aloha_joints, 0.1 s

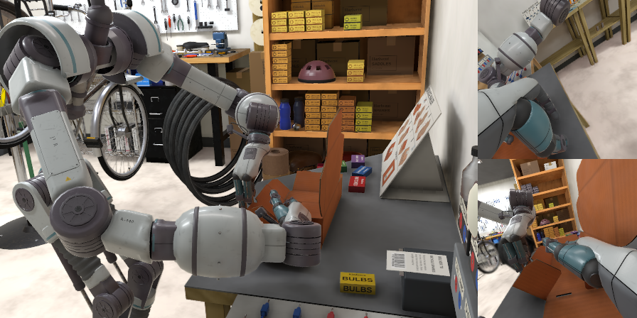R joints 68 34 -51 69 124 -86 -44, 646 -112 25, -67 42 -61, 32 91 28, 12, tips 89 108 107, 41 136 147, 8 144 156. L joints 69 41 -62 118 71 -66 -21, 536 -2 40, 0 0 -100, -8 100 0, 19, tips 21 -31 153, 22 -86 155, 9 -54 93. Torso joints 459. Base. Camera 993 -1142 591, -36 87 -32, 93 37 -6
[1.207, 0.712, -1.078, 2.064, 1.238, -1.152, -0.367, 0.16, 0.021, -0.031, 0.153, 0.022, -0.086, 0.155, 0.009, -0.054, 0.093, 1.190, 0.602, -0.882, 1.213, 2.170, -1.498, -0.759, 0.10, 0.089, 0.108, 0.107, 0.041, 0.136, 0.147, 0.008, 0.144, 0.156, 0.459, 0.000, 0.000, 0.000]

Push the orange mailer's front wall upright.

[1.233, 0.698, -1.066, 2.026, 1.271, -1.168, -0.391, 0.08, 0.021, -0.032, 0.153, 0.022, -0.084, 0.155, 0.009, -0.055, 0.093, 1.201, 0.570, -0.899, 1.134, 2.194, -1.546, -0.727, 0.10, 0.089, 0.108, 0.106, 0.041, 0.135, 0.147, 0.008, 0.145, 0.156, 0.459, 0.000, 0.000, 0.000]
